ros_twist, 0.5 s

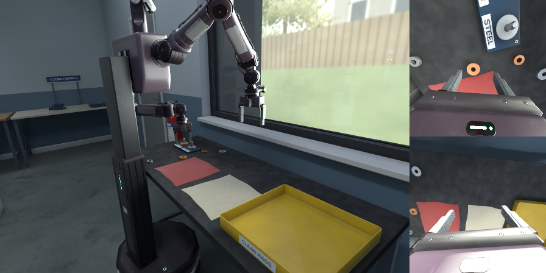R 326 -480 277, 0 0 -100, 0 -100 0, 110. L 246 -29 103, 1 0 -100, 87 -49 0, 73. Base. Camera -572 -1106 526, 65 70 -28, 72 -69 -5

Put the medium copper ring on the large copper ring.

right_twist: {linear: {x: -0.001, y: 0.000, z: 0.000}, angular: {x: 0.00, y: 0.00, z: 0.00}}
right_gripper: {position: 0.110}
left_twist: {linear: {x: -0.046, y: -0.022, z: -0.081}, angular: {x: 0.01, y: 0.00, z: 0.30}}
left_gripper: {position: 0.073}
cmd_vel: {linear: {x: 0.000, y: 0.000}, angular: {z: 0.000}}
